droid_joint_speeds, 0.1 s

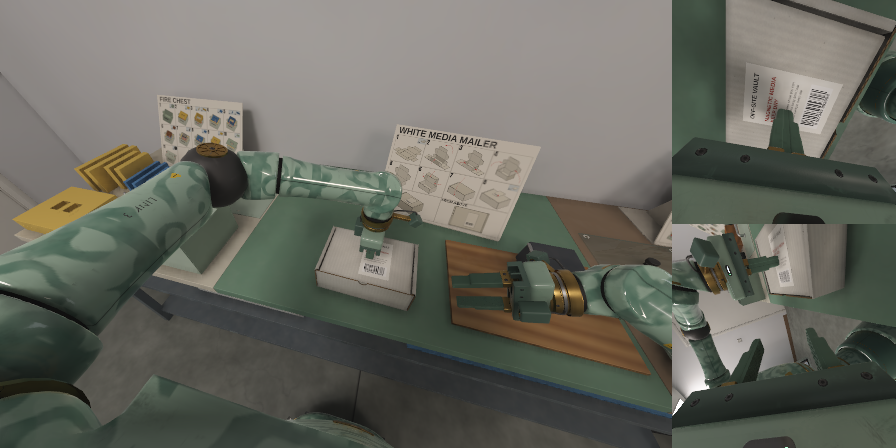R joints 34 64 -43 116 137 -63 39, 380 -157 1035, 1 89 -45, 0 -45 -89, 60. L joints 90 10 -104 78 113 -88 2, 495 21 946, 3 0 -100, -100 4 -3, 0. Torso joints 385. Base. Head 14 46. Camera 127 21 1423, 68 17 -72, 25 -97 0

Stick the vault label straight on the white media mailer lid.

[-0.03, 0.03, 0.01, 0.01, 0.02, 0.01, -0.02, 0.45, 0.00, 0.00, 0.00, 0.00, 0.00, 0.00, 0.00, 1.00, 0.000, 0.000, 0.000, 0.00, 0.00, 0.00]
